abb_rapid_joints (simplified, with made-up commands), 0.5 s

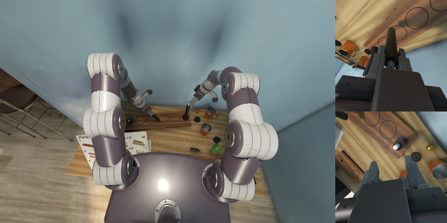R joints 1 31 40 62 26 48 -75, 537 -121 306, 4 32 -95, 84 -52 -15, 54. L joints 8 41 11 111 58 23 70, 450 167 253, 12 -32 -94, 74 66 -13, 26. Torso joints 876. Base. Camera 14 7 959, 54 5 -84, 9 -100 0
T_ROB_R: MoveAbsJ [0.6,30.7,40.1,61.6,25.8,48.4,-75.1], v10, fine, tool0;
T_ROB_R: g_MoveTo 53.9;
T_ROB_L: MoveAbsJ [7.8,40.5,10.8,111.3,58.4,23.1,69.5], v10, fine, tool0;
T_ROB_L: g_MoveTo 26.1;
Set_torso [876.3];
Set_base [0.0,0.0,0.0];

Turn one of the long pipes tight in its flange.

T_ROB_R: MoveAbsJ [-5.4,35.0,39.4,55.4,15.0,47.0,-106.3], v80, fine, tool0;
T_ROB_L: MoveAbsJ [16.8,46.4,3.3,110.5,32.2,21.5,102.8], v200, fine, tool0;
T_ROB_L: g_MoveTo 13.0;
